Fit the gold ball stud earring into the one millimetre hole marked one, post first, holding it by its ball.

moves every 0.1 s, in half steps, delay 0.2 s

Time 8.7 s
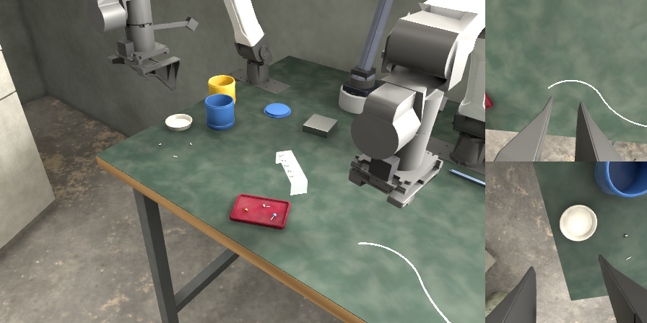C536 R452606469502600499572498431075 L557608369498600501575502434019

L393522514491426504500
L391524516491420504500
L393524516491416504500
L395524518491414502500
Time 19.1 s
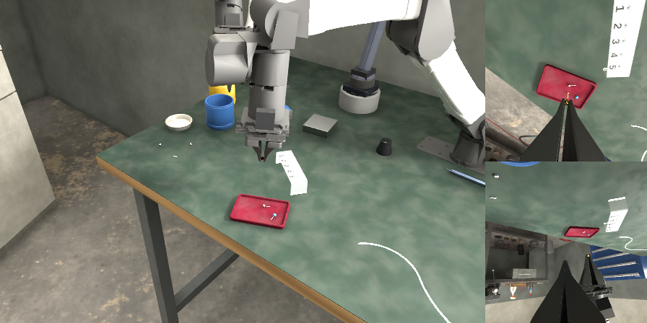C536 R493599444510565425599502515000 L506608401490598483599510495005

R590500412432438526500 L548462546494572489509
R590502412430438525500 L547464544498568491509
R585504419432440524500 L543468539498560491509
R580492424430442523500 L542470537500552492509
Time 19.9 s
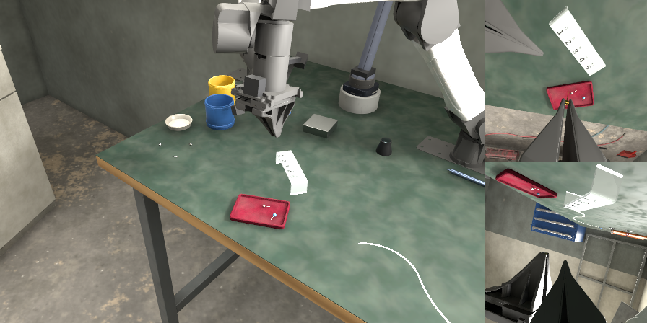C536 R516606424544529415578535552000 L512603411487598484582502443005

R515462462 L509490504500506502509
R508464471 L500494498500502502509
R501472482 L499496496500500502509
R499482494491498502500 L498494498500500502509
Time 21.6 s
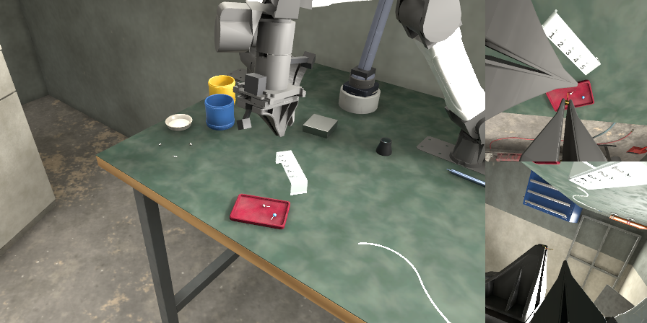C536 R521602416548516414574544550000 L514603410487598483578499438005

R487476463 L493494515501498504509
R488476467493514493500 L493494517501498504509
R490480478495510495500 L493494515503498505509
R493488493498506498500 L493494513501498504509
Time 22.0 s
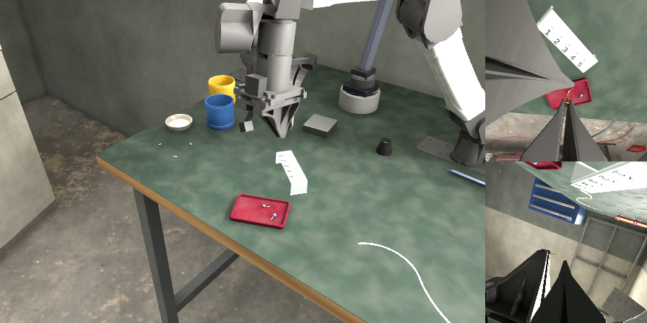C536 R520603414545516412578541547000 L514603410488598483578499437005

R495490495 L494494509501498504509
L494494509501498504509
L494494509501498504509
L494494509501498504509
L494494509501498504509
L494494509501498504509
L494494509501498504509
L494494509501498504509
L494494509501498504509
R497492495 L494494509501498504509
R498500498496500497500 L494494509501498504509
R498510502495496493500 L494494509501498504509
R498510500491496492500 L494494509501498504509
R500510500488494489500 L494494509501498504509
R502512500488492489500 L494494509501498504509
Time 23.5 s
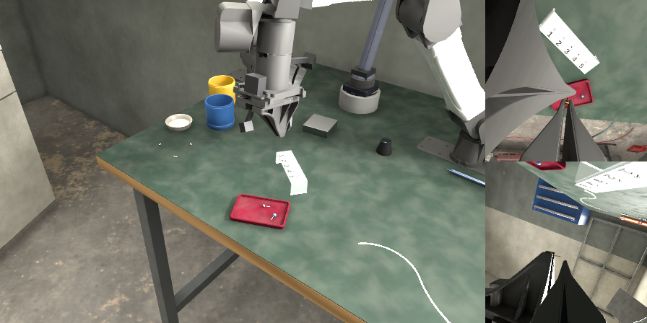C536 R519603413543516411579540546000 L514603410487598483578499437005

R502508500488492489500 L494494509501498504509
R504502499488492489500 L494494509501498504509
R504500499487492491500 L495494507501500504509
R506500501489494492500 L495494507501500504509
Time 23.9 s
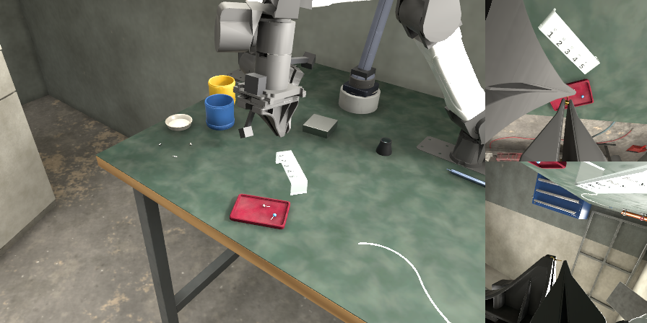C536 R518604412545511411580540545000 L514603410487598483578499437005

R504502503 L495494507501500504509
R504496501494496497500 L495494507501500504509
R505490497494498499500 L495494507501500504509
R503490496 L495494507501500504509
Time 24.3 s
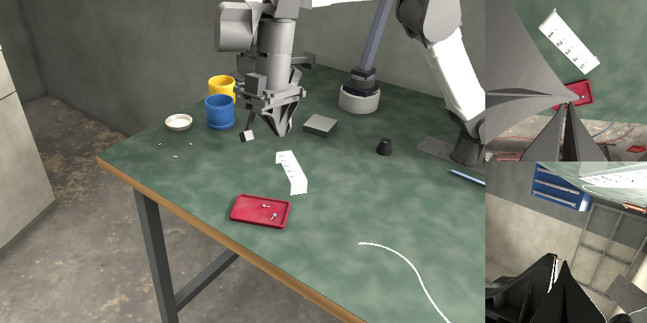C536 R519603411547505412580540544000 L514603411487598483578499438005

L495494507501500504509
L495494507501500504509
L495494507501500504509
L495494507501500504509
L495494507501500504509
L495494507501500504509
L495494507501500504509
L495494507501500504509
L495494507501500504509
R499500496497498506500 L497494507502500502509
R494512491495500513500 L499494506502500502509
R490520490494500519500 L501494504502500500509
R488528489496500522500 L501494504502500500509
R488530489495500524500 L501494504502500500509
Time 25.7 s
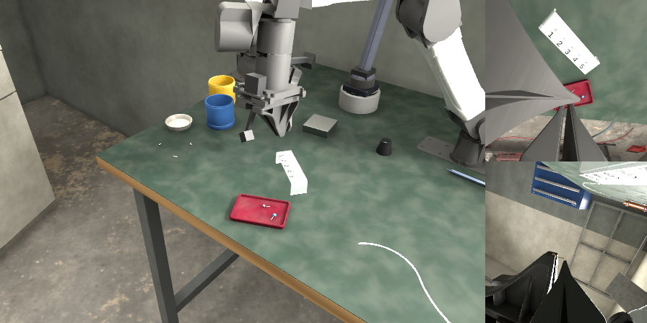C536 R519602411547504412580541544000 L514603411487598483578499438005

R486526489493500527500 L501494504502500500509
R486522489490498533500 L501494504502500500509
R484520489487498536500
R486516489488498532500 L501494506502500500509
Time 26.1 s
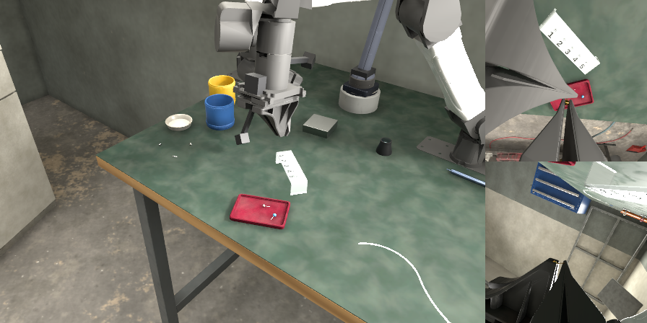C536 R518605411547506412576549543000 L514603410487598483578499438005

L501494506502500500509
hold
hold
hold
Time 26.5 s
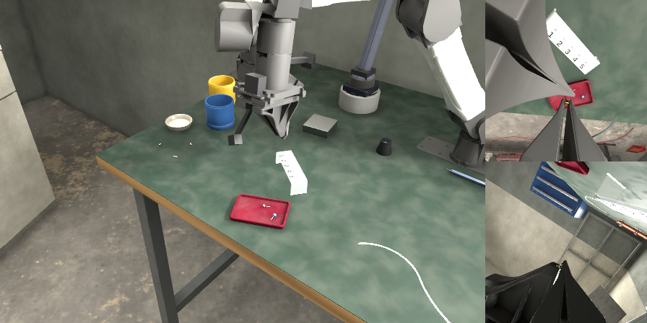C536 R517606410547508412568560541000 L514603410487598483578499438005

R495510495498500508500 L499494506502496502500
R493510495496500509500 L499494506504492503500
R493510495496500509500 L497494507504490503500
R493512495496500509500 L497494507504488503500
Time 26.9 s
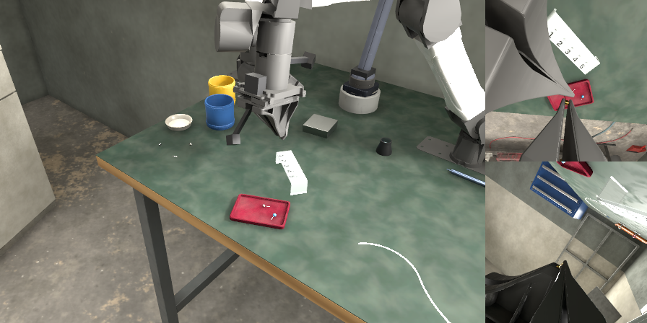C536 R517606410547508412566563541000 L514603410487598483578499438005

R493510495496500509500
L498494508504490503500
hold
hold
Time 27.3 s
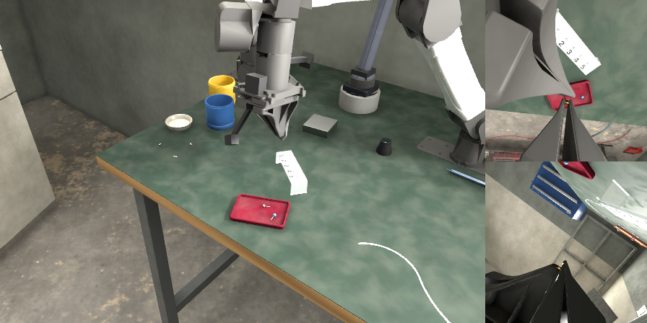C536 R516606410547508412564565540000 L514603411487598483580500440005

hold
R498512498506502489500 L501494506502498500508
R501512504513504476500
R494496519509502475500
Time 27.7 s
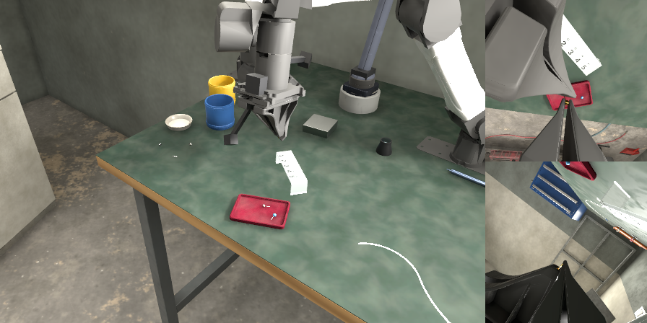C536 R516606410547508412563566540000 L514603411487598483581500442005

R481478537501500486500
R464482560506498503500
R452480580512498521500
R442458576513498537500 L500492508495506503500
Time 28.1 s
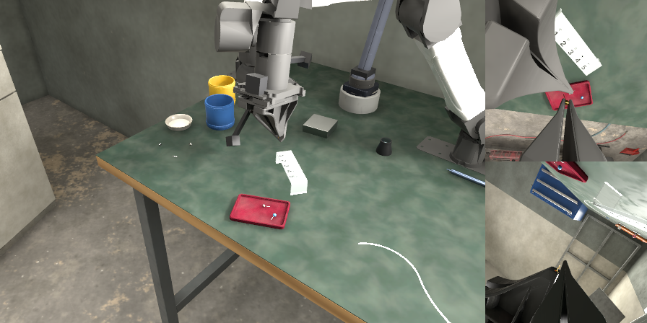C536 R515608412546509412569559542000 L514603411487598483581500442004

R439448574514500552500 L504492513487512502500
R443466583523500559500 L508500524482518499500
R449492594531498563500 L512514531477524493500
R461522608538496564500 L512534533476526489500
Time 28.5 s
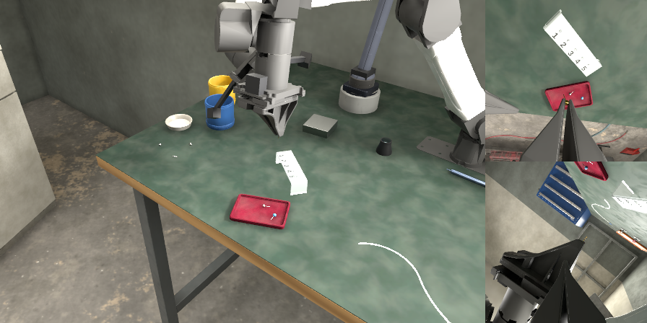C536 R505597421541515410560570539000 L514603412488598482581499441004

R468548622543496563500 L508552530474526485500
R478560624539496550500 L508556524474524485500
R485562617532494537500 L506554522472524484500
R488564606 L504556519474522485500
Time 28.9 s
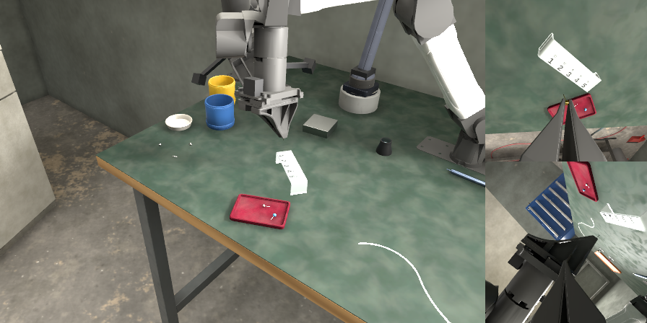C536 R501595433535534413539580547000 L517609419494597476573488432004

R491566590522496512500 L505558517474522485500
R495556568 L502558511476520485500
R499540549 L501552504480516486500
R504526533 L498544500483512491500
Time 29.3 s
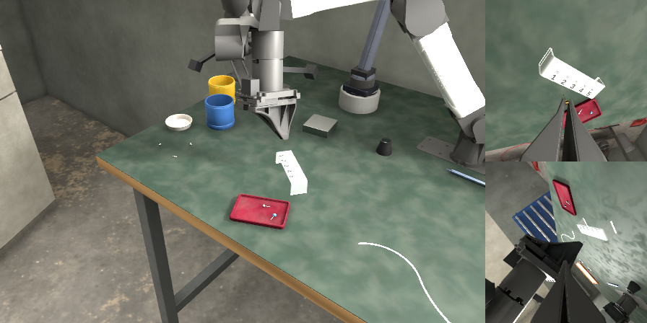C536 R498600446531545416529580553000 L518614424496594467565478427004

L499536496487510491500
R506508509502498498500 L499530494489508494500
R502500500500498500500 L499524494
R502498498 L499512494494502499500
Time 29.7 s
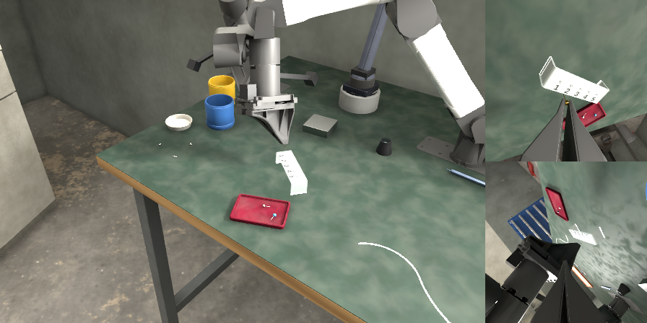C536 R497602449530547417527579555000 L518617425498593463560472425004

R500498498500500500500 L499500496498500502500
L499498496500498502500
L499498496
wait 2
L496494501497498507500
L495492503496498511500
L495496503495498515500
L497500504495498517500
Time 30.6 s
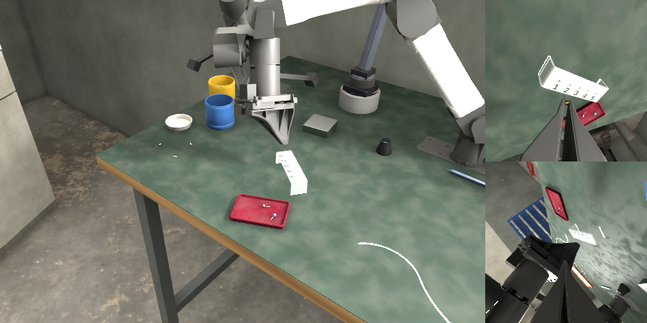C536 R497602449530547417527579555000 L518617425497592462560471426004

L493496503494498521500
L487492504
L483490503494498521500
L482490501
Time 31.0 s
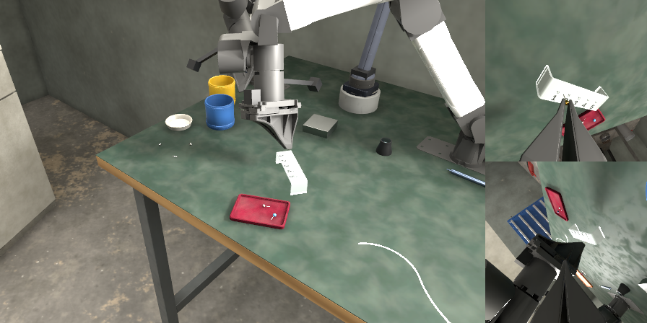C536 R497602449530547417527579555000 L520620425497592461560471426004

L486492499498498512500
L491494496498500508500
L493492497499500506500
L493492497
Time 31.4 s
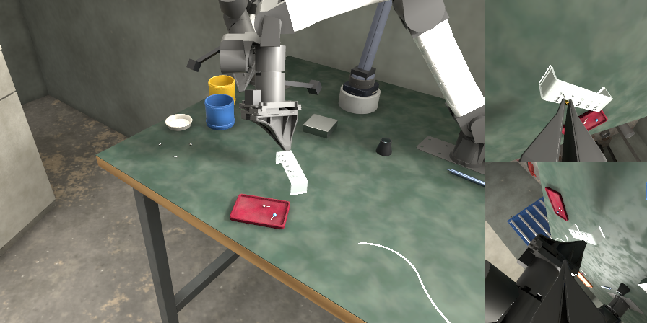C536 R497602449530547417527579555000 L519621425494592460561472426004

hold
hold
L491492494494490509500
L490494490492484511500
L491494494496482511500
L492496500498486508500
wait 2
L494494501501498504500
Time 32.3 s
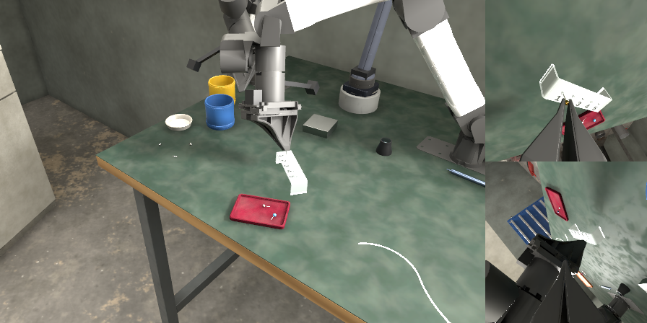C536 R497602449530547417527579555000 L519621425495591460565473430004

L494494499500500502500
hold
hold
L495494495497498504500
L494492491495496505500
L495494495497494506500
L496494499499496504500
hold
L498496500500500502500
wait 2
L496494491495500503500
L496492487493500503500
L496492491495500503500
L496494497500500502500
L498494502
hold
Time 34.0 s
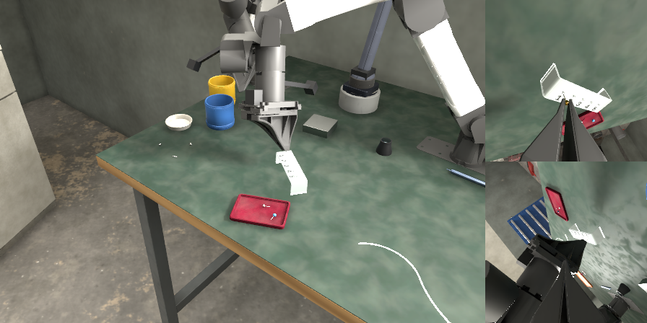C536 R497601449530547417527579555000 L519621425495591459567473431004

hold
L498508498500500498500
L500518498499500496500
L500522498499500494500
L500522498
L502524498
L502522498499500494500
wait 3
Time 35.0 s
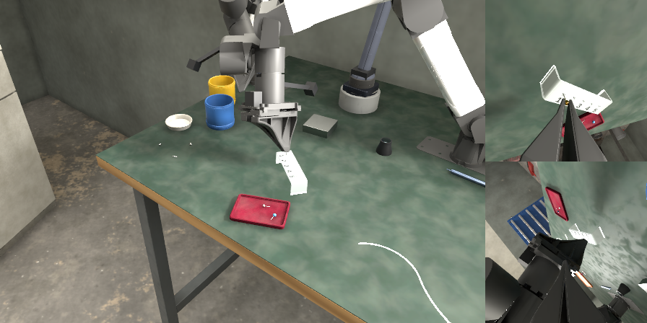C536 R497601449530547417527579555000 L519622425495591459567472431004

L500520498
hold
L502522498499500494500
L502524498
L502524498
L502524498499500494500
hold
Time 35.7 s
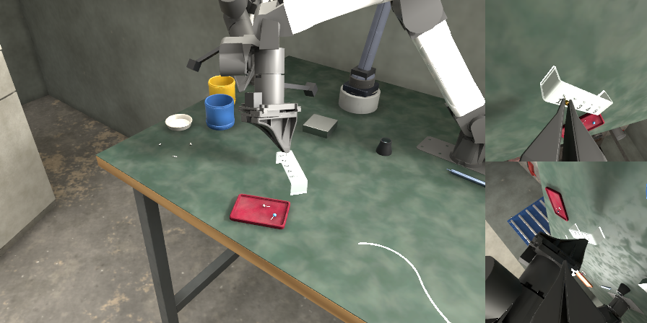C536 R497601449530547417527579555000 L519622425496591459566472431004

hold
L502522498
hold
hold
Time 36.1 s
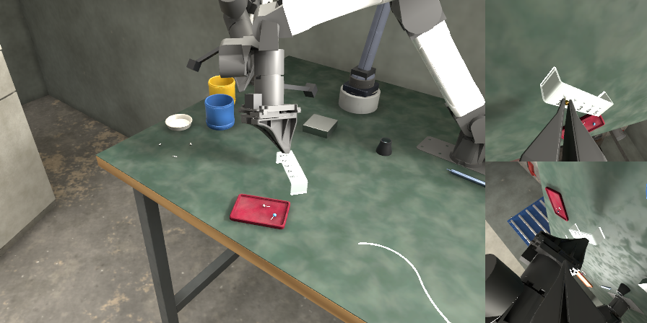C536 R497601449530547417527579555000 L519623425496591459566472431004

L502520498499500494509
hold
L502522500
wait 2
L500514500
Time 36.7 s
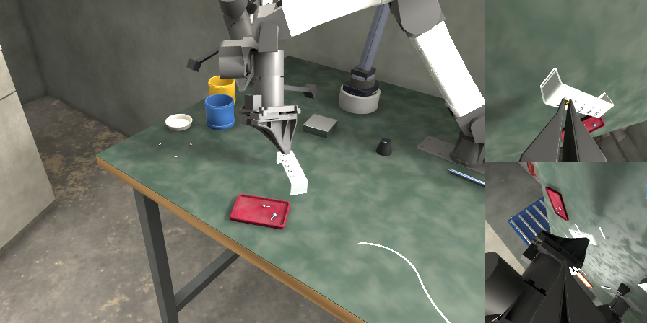C536 R497601449530547417527579555000 L519623425497591459566471431005

L496498499500500502500
L492484498501500506500
L492480498
L492480500501500506510
L492480500501500506507
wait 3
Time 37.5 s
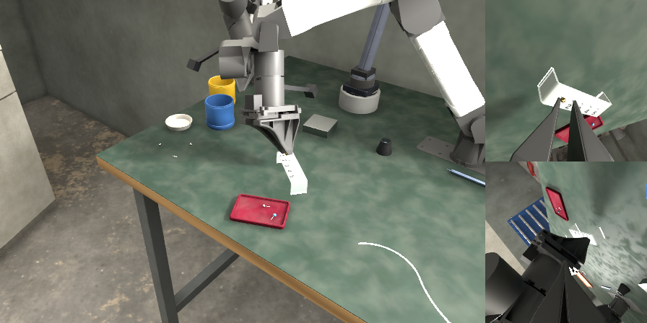C536 R497601449530547417527579555000 L520623425497591459566470431012

hold
R493482505498498502540 L492480509
R486466511495498503540 L493476515501498504500
R479456524495496503540 L496478520502498500500
R475444534493496503540 L496474522502498498540
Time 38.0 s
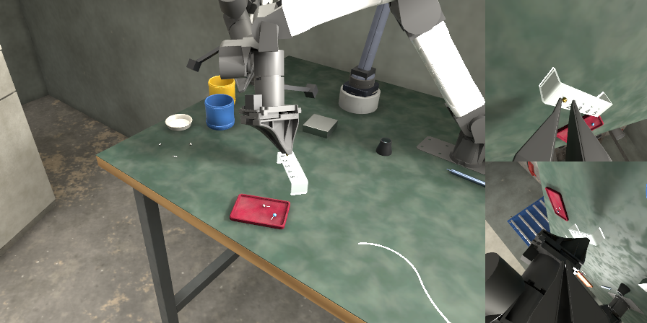C536 R497602449530547417527579555013 L520623425497591459566470431012

R476442538493494503533 L501446527502498502540
R482450539 L509418526503498505540
R491462537 L520406522501498504528
R497470534 L528398514
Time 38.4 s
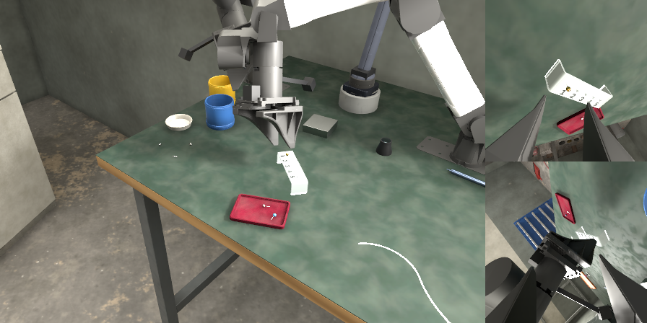C536 R491596453527546415527581552075 L518618427495591459566472431057

R503474527 L535398501502498502500
R506476520 L539404487502500502500
L536420484502500500500
L531438488
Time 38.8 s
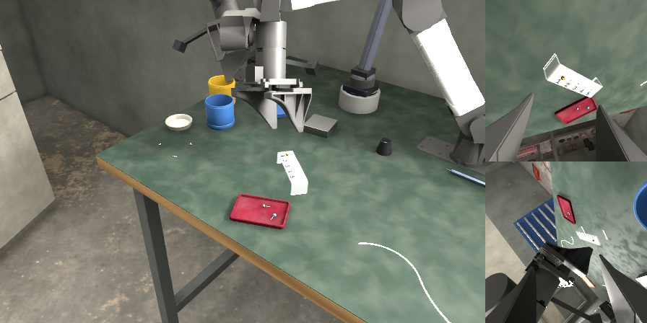C536 R488593457528547416527580553075 L520609428495591459566472431074

hold
hold
hold
hold
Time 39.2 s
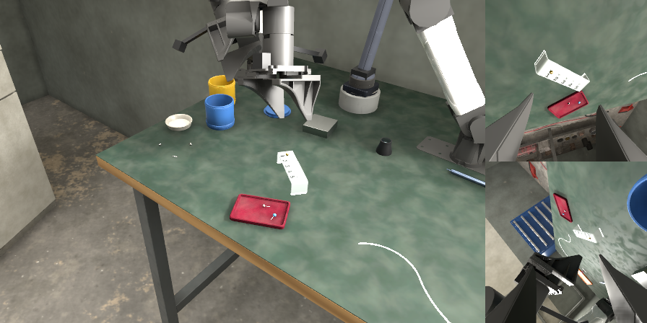C536 R489594458530547417527579555075 L524604427496591459567471431074

hold
hold
hold
hold
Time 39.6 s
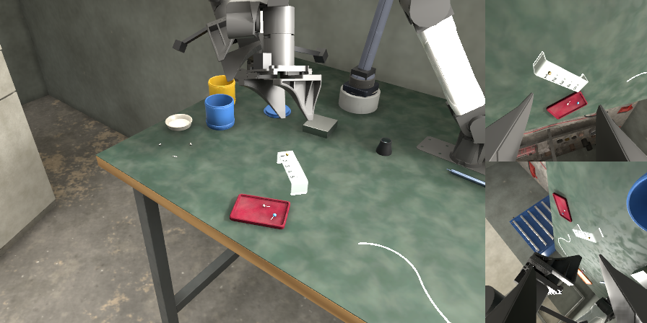C536 R489594458530547417527579555075 L524604427497591459566471431074

hold
hold
hold
hold
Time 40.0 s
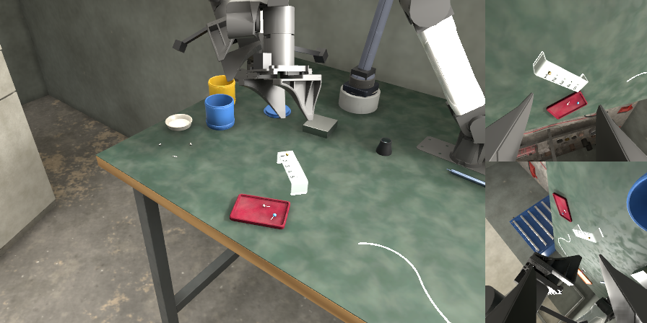C536 R489594458530547417527579555075 L524604427497591459566471431074

done
